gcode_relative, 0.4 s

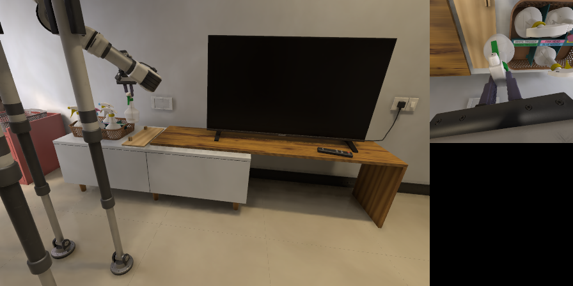R 722 89 679, 24 7 -97, -30 95 0, 19. Base. Camera -452 -709 905, 91 19 -38, 22 -98 3

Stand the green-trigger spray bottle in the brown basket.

G91 G1 X44.4 Y74.5 Z5.9 A0.0 B0.0 C0.0 S0.0
